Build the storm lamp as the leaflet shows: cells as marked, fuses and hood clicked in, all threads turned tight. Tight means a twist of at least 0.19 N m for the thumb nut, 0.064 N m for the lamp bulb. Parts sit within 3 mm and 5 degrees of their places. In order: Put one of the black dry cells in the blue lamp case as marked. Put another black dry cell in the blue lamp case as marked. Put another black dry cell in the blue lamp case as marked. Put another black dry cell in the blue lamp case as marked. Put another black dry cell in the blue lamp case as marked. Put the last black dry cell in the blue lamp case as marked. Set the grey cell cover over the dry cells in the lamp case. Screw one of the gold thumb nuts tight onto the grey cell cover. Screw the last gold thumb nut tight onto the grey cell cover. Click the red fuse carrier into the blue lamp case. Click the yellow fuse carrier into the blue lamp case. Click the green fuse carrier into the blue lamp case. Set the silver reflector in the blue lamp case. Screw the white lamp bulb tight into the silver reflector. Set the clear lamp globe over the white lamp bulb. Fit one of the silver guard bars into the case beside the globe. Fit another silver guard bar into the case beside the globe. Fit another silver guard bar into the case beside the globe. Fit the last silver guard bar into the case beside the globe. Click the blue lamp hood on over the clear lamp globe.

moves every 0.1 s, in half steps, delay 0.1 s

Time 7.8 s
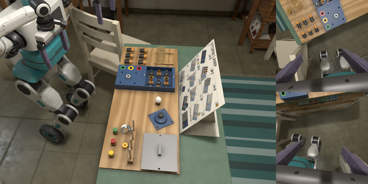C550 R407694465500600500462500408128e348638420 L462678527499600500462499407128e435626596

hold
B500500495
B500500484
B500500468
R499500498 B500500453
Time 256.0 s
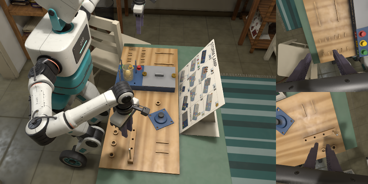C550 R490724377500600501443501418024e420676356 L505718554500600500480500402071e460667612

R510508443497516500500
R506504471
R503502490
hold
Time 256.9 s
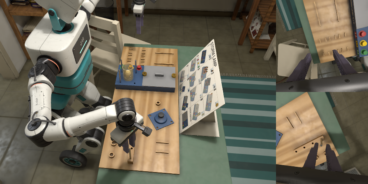C550 R492726364500600500434500425024e419677355 L505718554500600500480500402071e460667612

hold
hold
R501514502500502500500
R501526504
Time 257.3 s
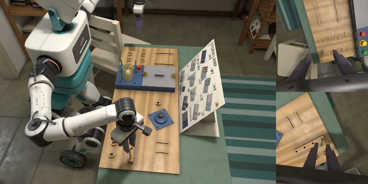C550 R492726364500600500434500425024e420677355 L505718554500600500480500402071e460667612

R500534503
R500534500502500499500
R500530500
R500522500
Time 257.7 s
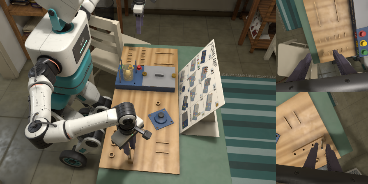C550 R492733364500600500433501426024e419679355 L505718554500600500480500402071e460667612

R500514500
R500504500
hold
hold
R500500500500500500476
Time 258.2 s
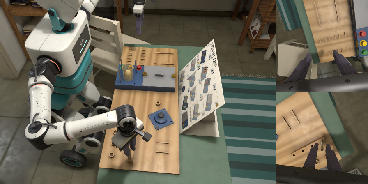C550 R492736364500600500433501426024e418680355 L505718554500600500480500402071e460667612

hold
hold
hold
hold
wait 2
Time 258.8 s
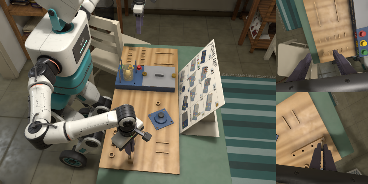C550 R492736364500600500433501426007e418680355 L505718554500600500480500402071e460667612

hold
R500484500e501488502
R500458500
R501426504
R501404512
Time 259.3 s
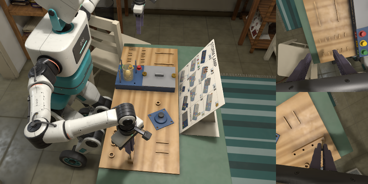C550 R492733364500600500433501426006e418678355 L505718554500600500480500402071e460667612

R502408536
R503434575
R504464604
R504486616e536478518
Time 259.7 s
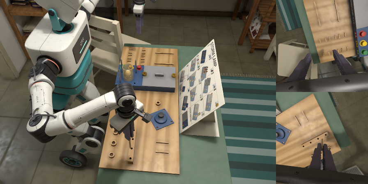C550 R492715370501600500433501426006e423673357 L505718554500600500480500402071e460667612

R503502619e537480520
R505512621e542484524
R505516621
R506516620
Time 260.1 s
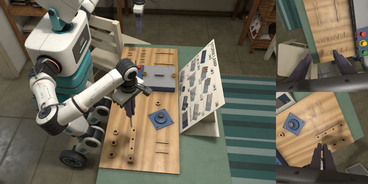C550 R493712395500600499433500426006e432668362 L505718554500600500480500402071e460667612

R505516621
R505518621
R503516619e559486553
R505516618e558482562
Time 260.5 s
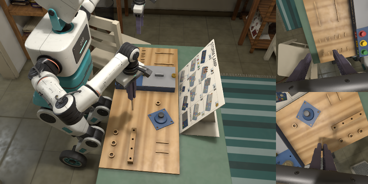C550 R494716421500600500433500426006e445666371 L505718554500600500480500402071e460667612

R506516620e558484569
R506516620e557488574
R504514616e553492578
R505514611e545496578
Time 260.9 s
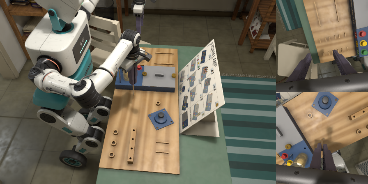C550 R495720451500600500433500426006e458662386 L505718554500600500480500402071e460667612

R504512596e535498571
R502510573e524498557
R502506546
hold
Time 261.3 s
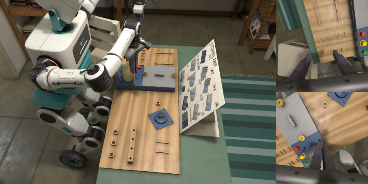C550 R496723471500600500433500426006e466661403 L505718554500600500480500402071e460667612

hold
hold
R500500500
R500502500
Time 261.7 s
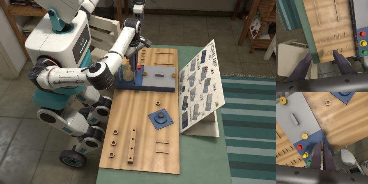C550 R496723474500600500433501426006e467661404 L505718554500600500480500402071e460667612

R500508500
R500510500
R500510500
R500510500
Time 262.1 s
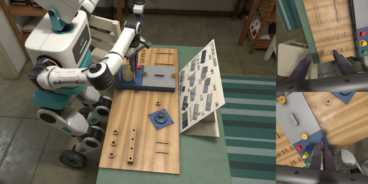C550 R496724474500600500433500426006e467662404 L505718554500600500480500402071e460667612

R502512499
R502512499
R500512500
R500510500
